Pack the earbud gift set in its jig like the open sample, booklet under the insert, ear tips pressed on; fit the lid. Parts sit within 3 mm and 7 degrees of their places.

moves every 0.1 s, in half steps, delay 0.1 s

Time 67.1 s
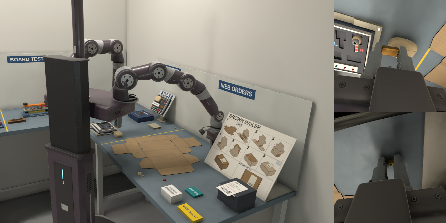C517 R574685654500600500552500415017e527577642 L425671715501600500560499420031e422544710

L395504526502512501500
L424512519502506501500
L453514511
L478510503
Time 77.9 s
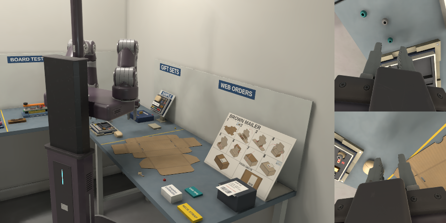C517 R452660719499600500598501481030e453542685 L379675756500600500600500503032e377550738

R599514479 L500498497
R573512482
R546510488
R522506495
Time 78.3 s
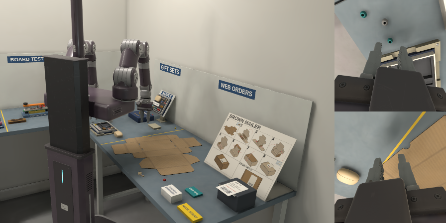C517 R472663715500600500598500478030e466543684 L379675757500600500600500503032e377550738

hold
R501498498500500500500
hold
hold
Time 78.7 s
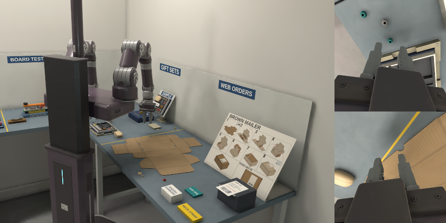C517 R475664715500600500598500478030e467544684 L379675757500600500600500503032e377550738

R508496483500498500503 L500524500500500500486
R517492465500496500500 L502546501
R530490437500490500500 L500540500502500501500
R542490408500486500500 L500524497
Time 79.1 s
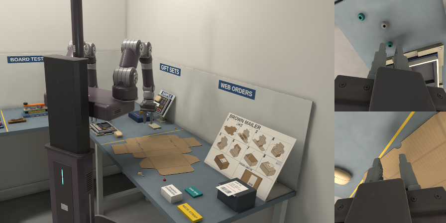C517 R477663711500600500598500480033e469543683 L379680757500600500600500503018e377555740

R550490386500484500500 L501512496
R552494377500482500500 L502506497
R550498373500480500500 L501502498
R545502372500482500500
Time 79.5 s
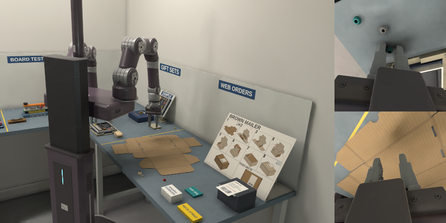C517 R486661690500600501600500491033e478537672 L379684757500600500600500503018e377558741

R542504370497482500500
R539506370497482500500
R536508368500482500500
R536508368498482499500
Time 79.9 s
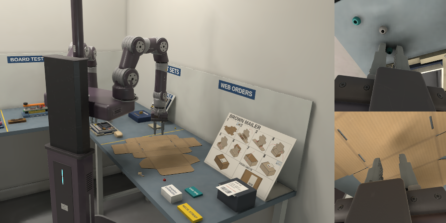C517 R495663662500600500600500505033e491536657 L379685757500600500600500503018e377559741

R533508365497480498500
R529510364497480498500
R526514365496482499500
R521514364496486499500
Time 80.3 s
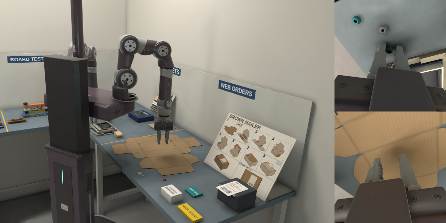C517 R501665634500600502598500520033e495538632 L379685757500600500600500503018e377559741

R516516362496490499500
R511518361496492499500
R508518361
R504520363
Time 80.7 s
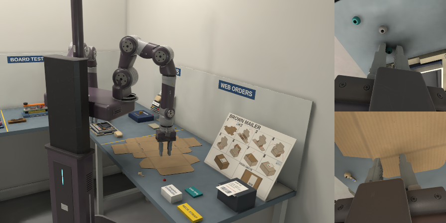C517 R504669607500600502596500528033e498542608 L379685757500600500600500503018e377559741

R501522368
R497520382
R494514414
R495508445
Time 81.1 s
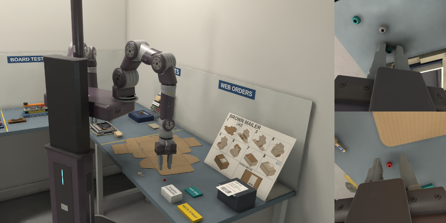C517 R504674581500600502596499528033e498547584 L379685757500600500600500503018e377559741

R497502472
R500500490
hold
hold
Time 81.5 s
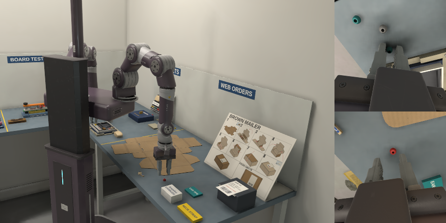C517 R504675573500600501596499528033e498549578 L379685757500600500600500503018e377559741

hold
hold
L497500500
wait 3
R503520505500500500488 L499500502500500500489
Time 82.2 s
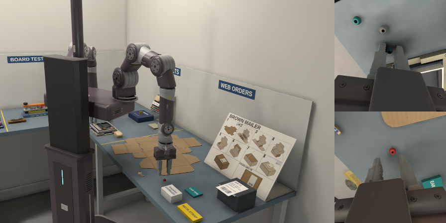C517 R504675573500600500596500528033e498549579 L379685757500600500600500503018e377559741

R507538511
R505536509499500502500
R502524504 L498496499
R500514500 L498488499
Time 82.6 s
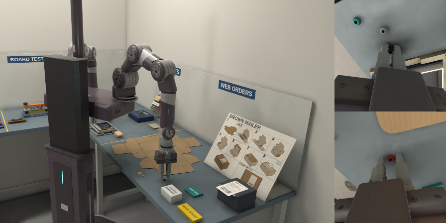C517 R505682575500600500596500528021e499555580 L379685757500600500600500503009e377559741

R498508499 L498478499500496500497
L501472496500472500500
L504468485498444499500
L516460461498432499500
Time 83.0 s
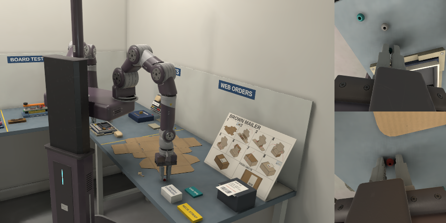C517 R505684575500600500596501528021e499557581 L379681757500600501599500512007e377555740

L525452436500434500500
L536456416500458500500e535450462
L539470403
L539486403
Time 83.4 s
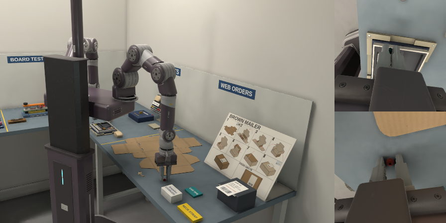C517 R505684575500600500596500528021e499557581 L385672744500600501585500552007e382545734

L536500413
L526508439
L514512463
L505508484
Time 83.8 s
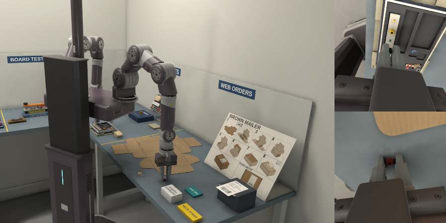C517 R505684575500600500596500528021e499557581 L392670726500600501585500553007e392543727

hold
L498500499
hold
hold
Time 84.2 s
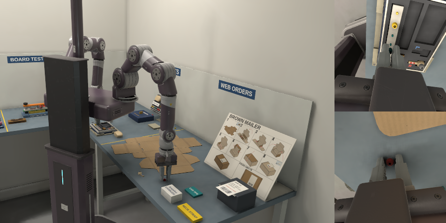C517 R505684575500600500596500528021e499557581 L393672724500600500585500553007e394544727

hold
hold
R496498502
hold
hold
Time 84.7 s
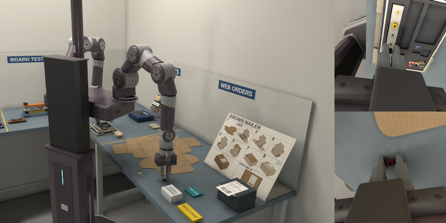C517 R505684575499600500596501528021e499557581 L393672724500600500585500553007e394544727

hold
L500514500500498500500
L502526501
L500524503
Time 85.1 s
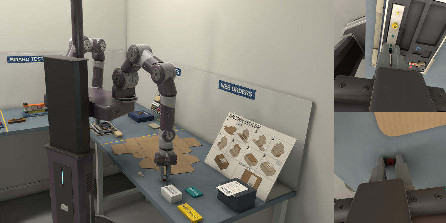C517 R505684575500600500596500528021e499557581 L393674724500600500585500553007e394545727

L498516503
L497518500
L496524499
L496522499
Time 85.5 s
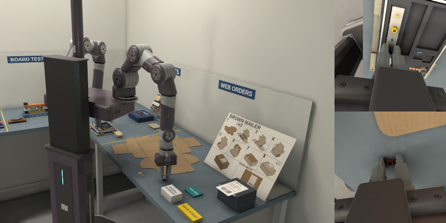C517 R505684575500600500596500528021e499557581 L393677724500600500585500553009e394549728

R499498502 L497514500
L497506500
L497498500
L497496500
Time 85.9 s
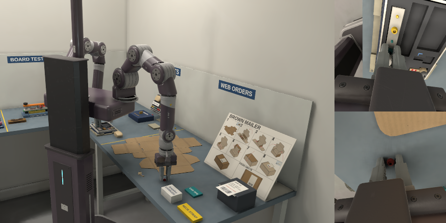C517 R505684575500600500596500528021e499557581 L393678724500600500585500553010e394550729

L499496502500500500510
L500496500500500500506
hold
hold
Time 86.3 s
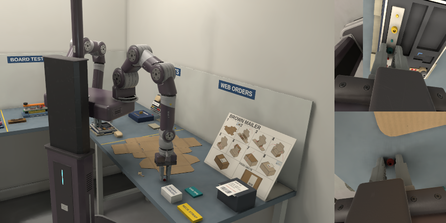C517 R505684575500600500596500528021e499557581 L393677724500600500585500553016e394550728

hold
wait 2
R499498502500500500486 L497488500
L497476500
R498498499 L496470499
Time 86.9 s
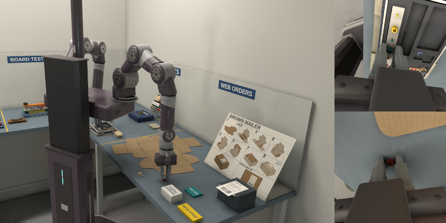C517 R505684575499600500596501528020e499557581 L393676724500600500585500553016e394549728

R498498499 L488468498
R497488500 L467454497
R498476503 L445442495500500500514
R496474512501498498497 L421448491
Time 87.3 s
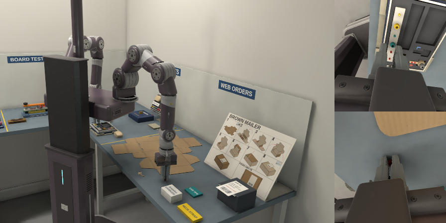C517 R505683575499600500596501528009e499556581 L390668724500600500585500553016e390541726

R490476528 L402462488499502502500
R491474559500496500500 L393478489
R493472592500496500500 L391490490
R493474615500494500500 L391502490
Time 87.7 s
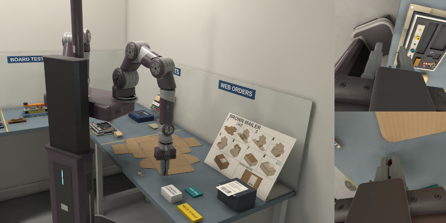C517 R504678581500600500595500530008e497551587 L371659722500600500585499553030e370532725

R491478623500494500500 L392510488499500502500
R488482624501494498500 L399518489
R485486616503494500500 L412520489
R486492581503496500500 L444516494
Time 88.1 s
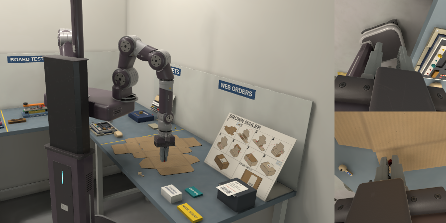C517 R502673606500600499594500534008e493546610 L348661720501600500585499552030e347533722

R491496547503498500500 L474508497
R495498529504498501500 L491504498
R496498527 L496502499
R494498531 L496502499
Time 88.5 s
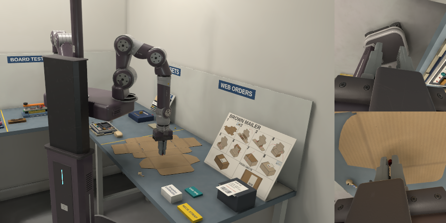C517 R500671619500600499593500536008e491545620 L340663719500600500585500552030e339536720

R491498531503498500500 L493504499
R492496529 L491504498
R491496537502498501500 L493502499
R481496562502496501500e489494550
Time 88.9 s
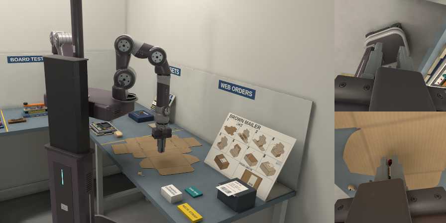C517 R498671625500600500593500537008e490544625 L339664719500600500585500552030e338537720

R471494584500494500500e476494568 L501500498
R462494593501494498500e471492572
R453494591503496500500e467494571
R447494583502496501500e465494567
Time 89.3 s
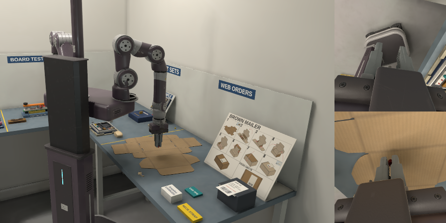C517 R493670641500600500592500540008e485543638 L338664719500600500585501553030e338537720

R437496575502494501500
R431498573503494502500
R419502566502494504500
R421498573503494502500
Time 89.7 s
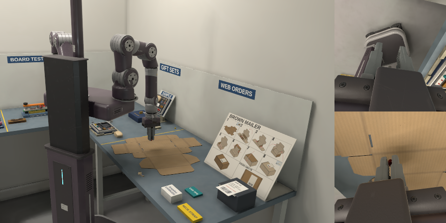C517 R481669658500600499590500543008e475542651 L338665719500600500585501553030e338537720

R411500570502494501500
R405500568502494501500
R399500566503494502500
R391502564503494502500
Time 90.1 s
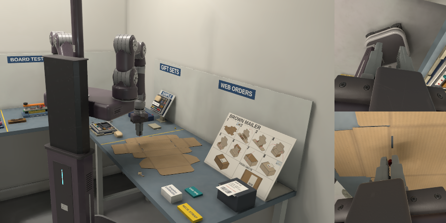C517 R463668674501600499588500547008e460542662 L338665719500600500585501553030e338537720

R386504560500494503500
R384502559500494503500
R391502554500494503500
R414500541
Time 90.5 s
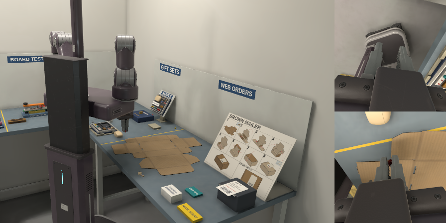C517 R440669688501600500586499551008e443543672 L338665719500600500585501553030e338537720

R437500531
R448502527
R450502527 L501498498
R456500524502498504500
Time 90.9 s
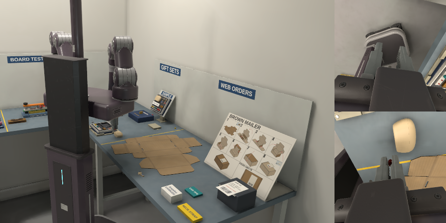C517 R424669696501600499585500552008e433546674 L338665719500600500585500553030e338537720

R470502512
R488502503e435462633
R497500498
Re441458632
